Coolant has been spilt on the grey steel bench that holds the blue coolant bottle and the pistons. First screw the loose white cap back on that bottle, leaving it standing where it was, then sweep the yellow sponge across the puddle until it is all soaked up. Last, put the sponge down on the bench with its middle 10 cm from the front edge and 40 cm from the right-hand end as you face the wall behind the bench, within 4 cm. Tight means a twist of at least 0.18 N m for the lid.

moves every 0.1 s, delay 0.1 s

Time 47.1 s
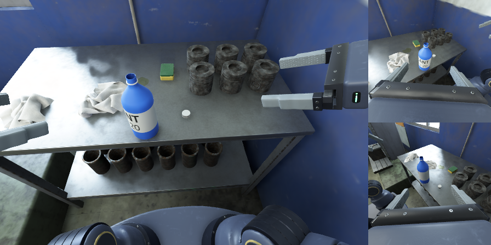C553 R539556318427551545551496586110e594555220 L433556297548548573584497446110e437555189

hold
R500497500 L500497500
R500490500e500491500 L500490500e500491500
R500482501e500482500 L500482501e500482500
R500475501e500476501 L499475501e500476501
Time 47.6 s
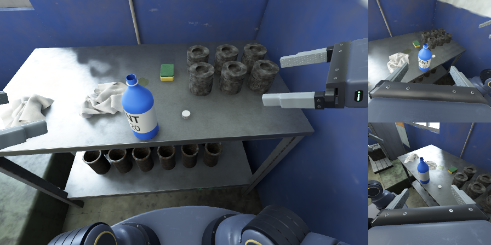C553 R539556318427551545551496586110e594556220 L433555297548548573584497446110e437556190

R499475501e499477501 L499475500e500477501
R499476500e499477501 L500476500e500478501
R500481500e500479499 L500481501e500479499
R500488500e501484498 L500488501e500483498
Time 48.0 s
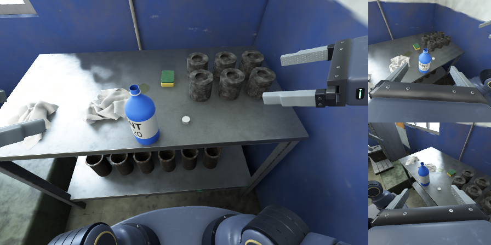C553 R539555318427551545551496586110e594556220 L433554297548548573584497446110e437556190

hold
hold
hold
hold
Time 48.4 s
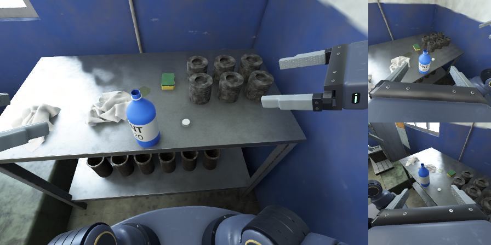C553 R540557318427551545551496586110e594555219 L433556297548548573584497446110e437555189

hold
R497505504503497496500 L500504503
R493513509506494491460 L501509506500501500500
R487525516511488483460 L503517511500502500500
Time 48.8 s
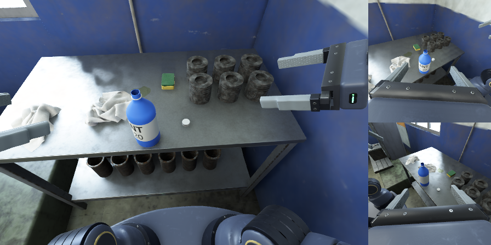C553 R539558319428552545548492587110e594555220 L433557298548548573584497446110e437555190

R482535522516481476460 L504525515500503500500
R478543528519475470500 L505533519500504501500
R476548530519471468500 L506537522500505501500
R475550531519467468460 L506541525500505501500
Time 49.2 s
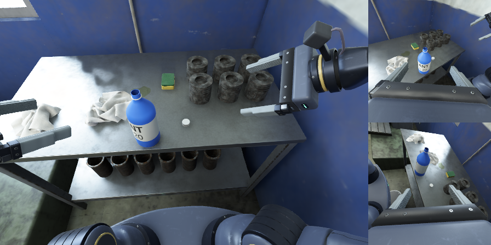C553 R531573328437567539512459591092e594549231 L435568305552548571581498442110e434553191

R476549530517466469471 L507542526500505501500
R476549531515464470500 L507543525500504501500
R476549531514461471500 L507543525500504501500e476487529
R477549530512459473500 L507543525500505501500
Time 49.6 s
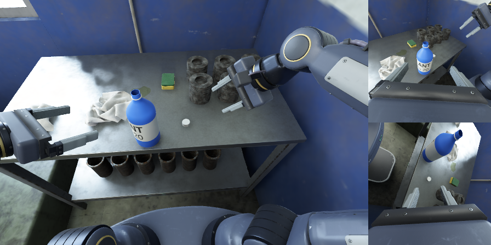C553 R521594341453584528449449569056e584538251 L438586315556549567577498436110e426548200

R477548530509459474500 L507542524500505501500
R478547530507459476500 L507541524500504501500
R477547529505457477500 L507542524500504501500
R477548529502454479500 L508543525500505501500
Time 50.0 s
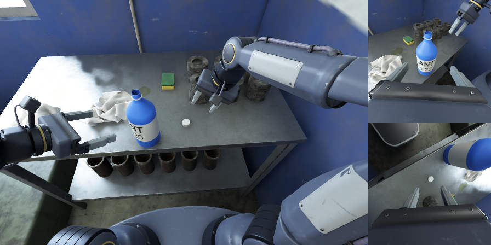C553 R511615353473595516406471516056e561532274 L441604326560550563572499431110e417542217

R478546529500455481500 L509540524500505501500
R480545527498458483500 L511532522
R482543523496462486500 L512524519501502500500
R488535515497474491500 L512513514501502500500
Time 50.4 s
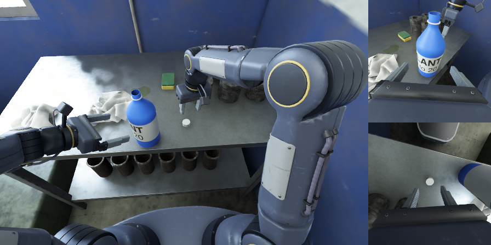C553 R502635365494600503410496456056e541540298 L445620336563550559568499427110e417534245

R493528508498484495500 L512507510
R497517502 L509502505
R500509500500498500500 L506501502
R501503499 L503500501
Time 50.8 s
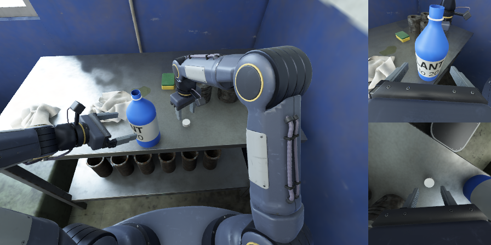C553 R499645368500600500421500438056e533548309 L449623340564550558567500426110e420534256

hold
hold
hold
hold
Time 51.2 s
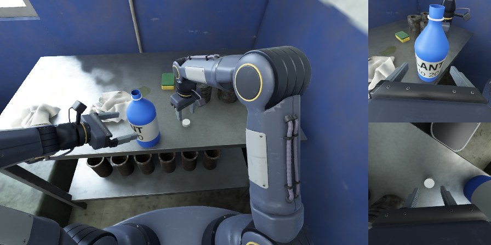C553 R499646368500600500421500438056e533548309 L449623340564550558567500426110e420534257

hold
R501499499 L501498498
hold
R501499498
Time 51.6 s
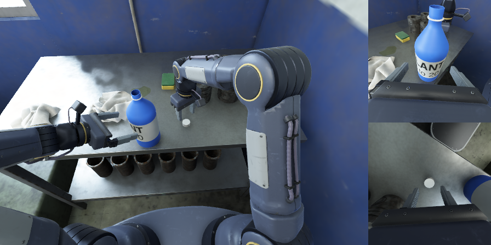C553 R499646368500600500421500438056e533548309 L449623340564550558567500426110e420534256

hold
R501499499
L502499499
R501502499 L504499501
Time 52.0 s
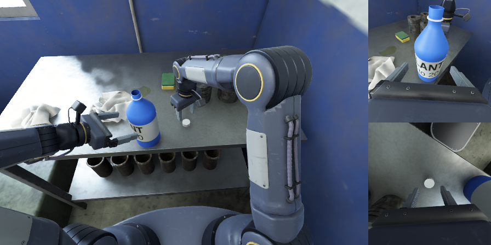C553 R499646368500600500421500438056e533548309 L449623340564550558567500426110e420534256

R501506499 L506499503
R501512499 L511500508
R501516498 L515500512
R501519498 L519499515
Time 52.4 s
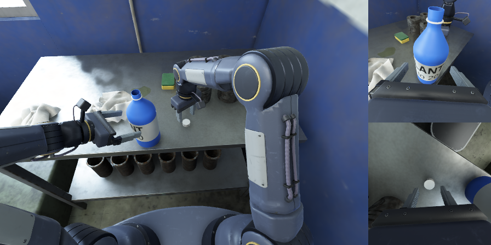C553 R499649368500600500421500438056e533549310 L452623343564550558567500426110e421534258

R501519499 L519499515
R501516499 L517499513
R501513498 L515499511
R501508499e494503502 L510499508
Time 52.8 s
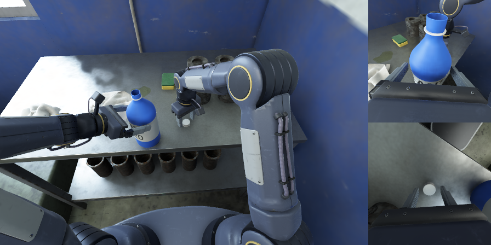C553 R499657368500600500421500438056e531552312 L460623349564550558567500426110e423534264

R501504499e495502501 L507499504
hold
hold
hold
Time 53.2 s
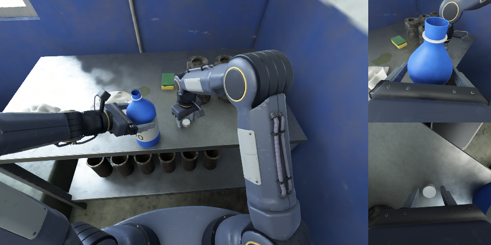C553 R500659368500600500421500438056e530552313 L462623351564550558567500426110e424534266

R500499499501500500466 L500499499500500500477
hold
R501499499500500500500
hold
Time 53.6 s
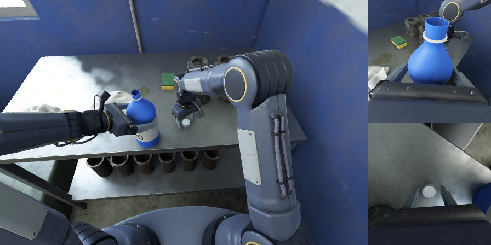C553 R499659368500600500421500438056e530552313 L462623351564550558567500426110e424534266

hold
R500500499
hold
hold
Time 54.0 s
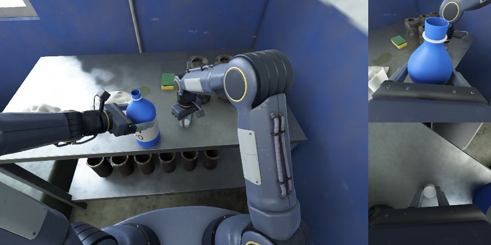C553 R500659368500600500421500438033e530552313 L462623351564550558567500426099e424534266

hold
hold
R500494499
R500487499
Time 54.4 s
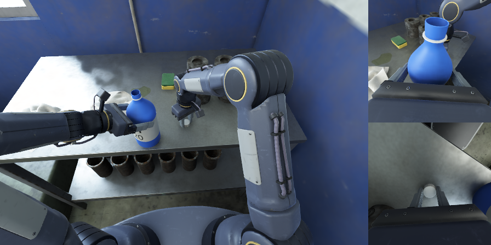C553 R499659368500600500421500438033e530552313 L462623351564550558567500426099e424534266

R498474499500496500500
R495462497500490500500
R488451493500478500500
R481446490500466500500
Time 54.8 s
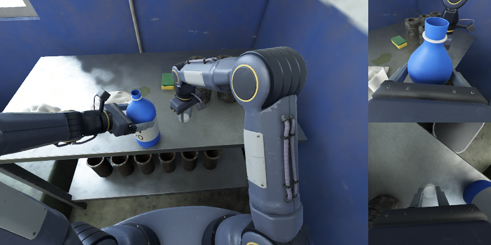C553 R498647367500600500428500431033e532549309 L462623351564550558567500426099e424534266

R476444488500457500500
R473444487500453499500
R473444486500452499500
R473445486500452500500
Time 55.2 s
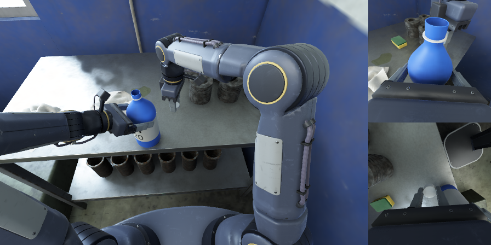C553 R487623362500600500482500402033e535544304 L462623351564550558567500426099e424534266

R472444487500451500500
R472446486500450500500
R471446485500448500500
R471451486500448500500
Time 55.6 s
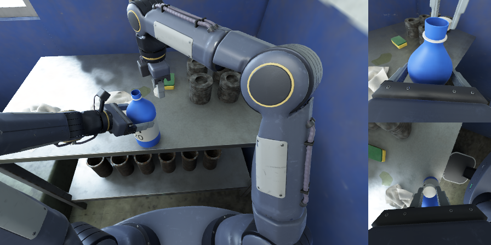C553 R476600357500600500551500414033e534544303 L462623351564550558567500426099e424534266

R470459486500448500500
R471471486500450500500
R476490488500458500500
R483505491500469500500
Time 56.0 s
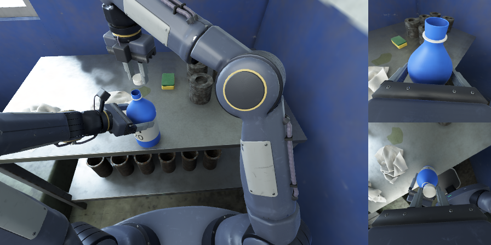C553 R464585351500600500596500471033e524547304 L462623351564550558567500426099e424534266

R492510495500483500500
R498507498
R500503499
hold
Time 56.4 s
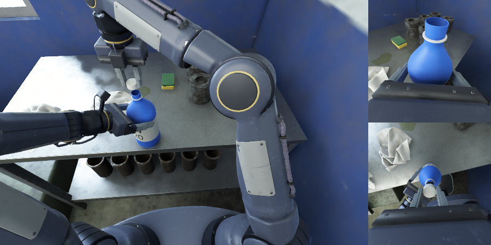C553 R460588350500600500600500492033e522549305 L462623351564550558567500426099e424534266

hold
hold
R502503499
R502507499
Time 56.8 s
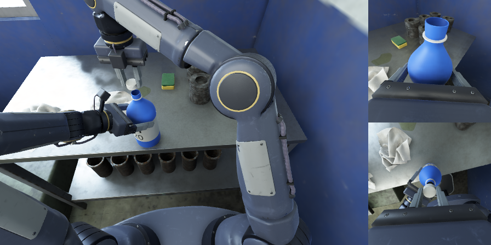C553 R460588350500600500600500492033e522549305 L462623351564550558567500426099e424534266

R502511499
R502513499
R502513499
R501511499
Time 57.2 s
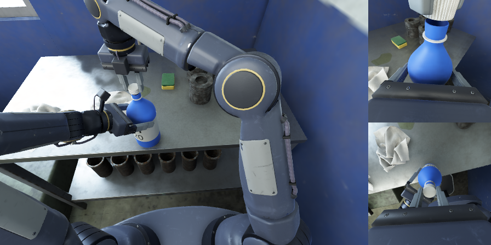C553 R461593350500600500600500492033e524548305 L462623351564550558567500426099e424534266

R500508499
R501505499
R501502499
hold
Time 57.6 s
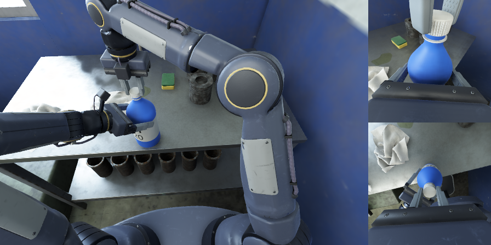C553 R461597350500600500600500492033e525548306 L462623351564550558567500426099e424534266

hold
R501500499500507500500
R501501499500521500500
R501501499500534500500
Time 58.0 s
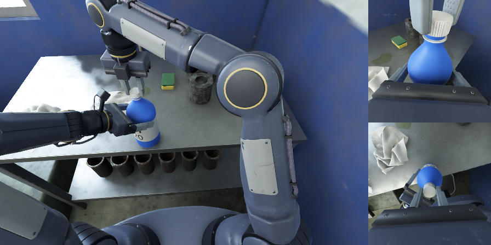C553 R461597350500600500599500485033e525548306 L462623351564550558567500426099e424534266

R501502499500543500500
R501502499500548500500
R501501499500550500500
R501501498500551500500
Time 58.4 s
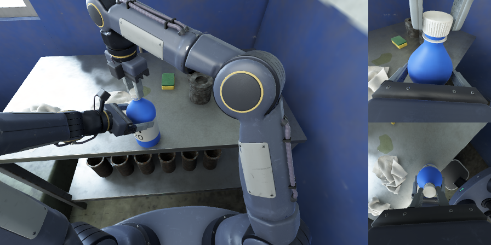C553 R460597350500600500571500430033e523547304 L462623351564550558567500426099e425534266

R501501498500550500500
R501501498500549500500
R501500498500550500500
R501500498500550500500
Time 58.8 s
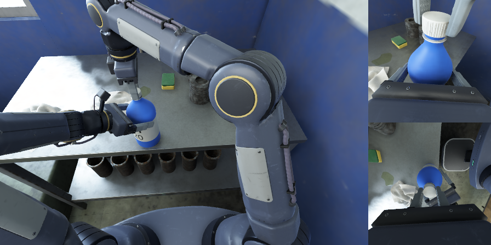C553 R461597350500600500508500400033e521546301 L462623351564550558567500426099e425534266

R501501498500549500500
R501501498500549500500
R501501498500549500500
R501501498500549500500
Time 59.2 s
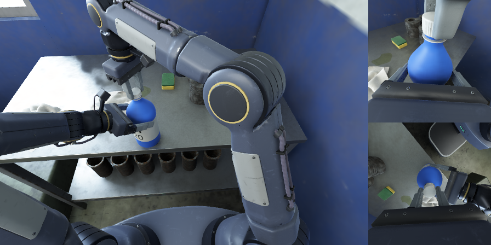C553 R461597350500600500440500420033e519545298 L462623351564550558567500426099e424534266

R501500498500549500500
R501500498500550500500
R501501498500550501500
R501501498500549501500
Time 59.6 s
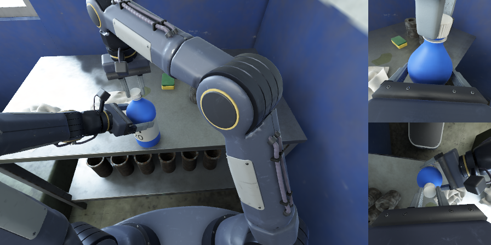C553 R461597350500600500402500478033e517544295 L462623351564550558567500426099e425534266

R501501498500549500500
R500501498500548500500
R500501498500550501500
R500501498500550501500
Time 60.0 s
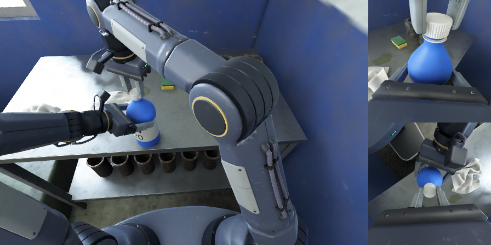C553 R461597350500600500412500548033e514544292 L462623351564550558567500426099e424534266

R500500498500549500500
R500501499500549501500
R500500499500544501500
R501500499500537501500
